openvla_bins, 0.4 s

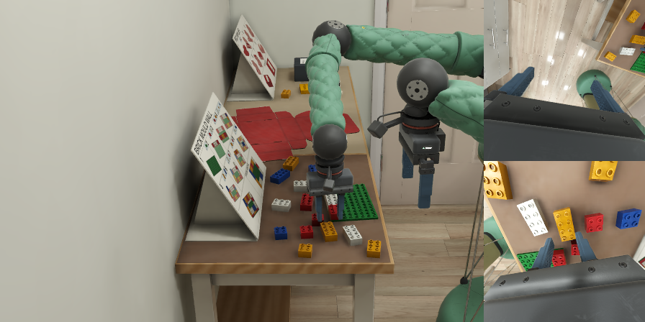R 228 140 1627, 6 90 44, -99 9 -5, 43. L 333 48 1202, 6 90 43, -1 -43 90, 110. Camera 894, -6 -90 -43

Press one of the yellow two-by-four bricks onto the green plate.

126 151 129 128 125 127 99 128 127 129 128 128 128 255
